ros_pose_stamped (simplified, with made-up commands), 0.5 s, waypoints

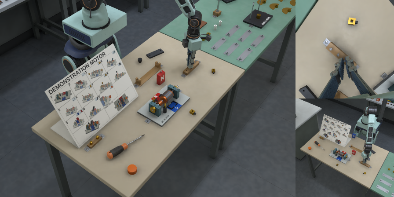R 488 226 46, 0 0 -100, 84 -54 0, 8. Base. Camera 1245 -1118 1301, -44 56 -71, 79 62 0
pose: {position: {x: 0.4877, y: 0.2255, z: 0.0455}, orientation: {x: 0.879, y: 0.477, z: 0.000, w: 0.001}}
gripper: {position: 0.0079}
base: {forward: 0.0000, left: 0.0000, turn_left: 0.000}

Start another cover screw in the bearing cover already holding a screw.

pose: {position: {x: 0.4894, y: 0.2142, z: 0.0792}, orientation: {x: 0.848, y: 0.529, z: -0.002, w: -0.003}}
gripper: {position: 0.0000}
base: {forward: 0.0000, left: -0.0001, turn_left: 0.000}
